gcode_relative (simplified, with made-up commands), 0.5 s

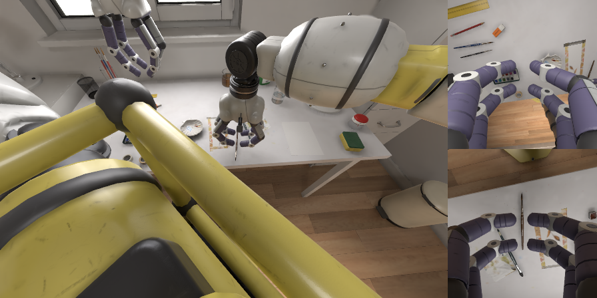R 461 282 65, 0 0 -100, -60 80 0, 20, tips 29 -23 210, 29 22 210, -29 22 210, -29 -23 210. L 353 669 283, 0 0 -100, 59 -81 0, 28, tips 29 27 234, 29 -26 234, -29 -26 234, -29 26 234. Camera 128 49 570, 42 39 -82, 68 -73 0

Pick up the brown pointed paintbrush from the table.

T1 G91 G1 X1.3 Y1.8 Z-50.8 A0.0 B0.0 C0.0 S17.9
T1 M100 (thumb) 0.0 2.3 0.5
T1 M100 (index) 0.0 0.6 1.3
T1 M100 (middle) 0.0 0.6 1.3
T1 M100 (ring) 0.0 1.7 0.7
T2 G91 G1 X-0.1 Y0.0 Z0.0 A0.0 B0.0 C0.0 S28.1
